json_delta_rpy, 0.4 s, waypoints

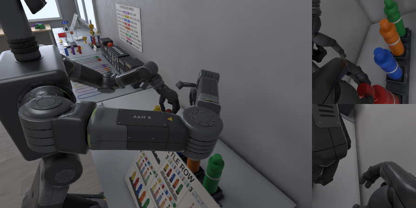R 569 -61 244, 4 0 -100, 47 88 2, 42, tips 15 19 125, 24 75 126, 6 75 125, -10 41 66, -21 39 59. L 455 -11 218, -1 -2 -100, -65 76 -1, 19, tips 16 -28 124, 24 -60 125, 6 -64 126, -10 -43 56, -22 -42 51. Base. Camera 73 -595 732, 39 73 -56, 88 -48 -1

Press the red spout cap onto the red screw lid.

{"right": {"position": {"x": 0.0, "y": -0.1, "z": 0.0}, "rotation": {"roll": -0.1, "pitch": 0.0, "yaw": 0.0}, "thumb": {"thumb_x": 0.1, "thumb_y": 0.0, "thumb_z": 0.0}, "index": {"index_x": 0.0, "index_y": -0.6, "index_z": 0.0}, "middle": {"middle_x": 0.0, "middle_y": 0.1, "middle_z": 0.0}, "ring": {"ring_x": 0.0, "ring_y": 0.2, "ring_z": -0.4}, "little": {"little_x": -0.2, "little_y": 0.1, "little_z": -0.5}}, "left": {"position": {"x": -0.3, "y": 1.0, "z": -1.0}, "rotation": {"roll": -0.2, "pitch": -0.7, "yaw": 0.0}, "grip": 0.05, "thumb": {"thumb_x": 0.0, "thumb_y": -27.0, "thumb_z": -10.0}, "index": {"index_x": -2.3, "index_y": 12.6, "index_z": -4.6}, "middle": {"middle_x": -0.2, "middle_y": 16.5, "middle_z": -7.5}, "ring": {"ring_x": -0.4, "ring_y": 0.5, "ring_z": -0.2}, "little": {"little_x": 0.7, "little_y": 0.8, "little_z": 0.4}}, "base": {"forward": -0.1, "left": 0.1, "turn_left": 0.0}}
